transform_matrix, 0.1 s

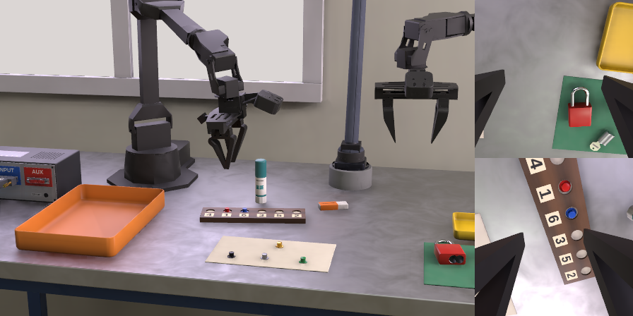R 296 -216 129, -6 6 -100, -100 6 7, 40. L 286 141 190, -4 1 -100, -6 100 1, 66. Camera 1731 144 537, -94 -23 -26, -23 97 -1
right matrix: -0.063 -0.996 -0.064 0.296 -0.996 0.059 0.060 -0.216 -0.056 0.067 -0.996 0.129; gripper: 0.040
left matrix: -0.997 -0.063 -0.043 0.286 -0.063 0.998 0.009 0.141 0.042 0.012 -0.999 0.190; gripper: 0.066

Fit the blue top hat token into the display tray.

right matrix: -0.060 -0.996 -0.065 0.297 -0.997 0.057 0.052 -0.216 -0.049 0.068 -0.997 0.131
